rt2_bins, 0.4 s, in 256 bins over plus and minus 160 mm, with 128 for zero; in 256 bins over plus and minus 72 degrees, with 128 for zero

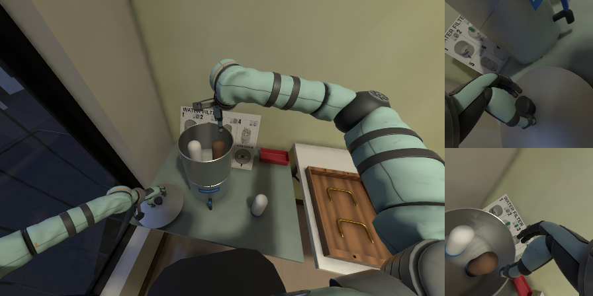R 513 -67 413, 0 0 -100, 100 1 0, 63, tips 13 1 105, 18 77 105, 3 78 105. L 440 227 54, 0 0 -100, -77 64 0, 50, tips 12 -7 105, 18 -70 105, 3 -70 106. Base. Camera 104 -12 725, 67 -11 -73, -16 -99 1

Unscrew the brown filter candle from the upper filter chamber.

0 126 131 107 128 128 116 55 128 128 128 128 128 128 128 128 128 129 127 146 128 128 126 98 128 127 128 128 128 128 128 128 128 128 128 128
